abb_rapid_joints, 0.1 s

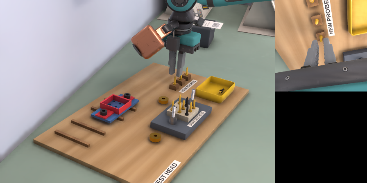R joints -15 5 99 0 77 -75, 679 169 69, 0 0 -100, -100 -1 0, 12. Camera 200 1178 575, 46 -76 -46, -84 -53 5
MoveAbsJ [-15.3,4.8,98.6,0.0,76.6,-75.4], vmax, fine, tool0;
g_MoveTo 12.4;

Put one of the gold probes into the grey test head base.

MoveAbsJ [-15.2,5.1,100.0,0.0,74.9,-75.5], vmax, fine, tool0;
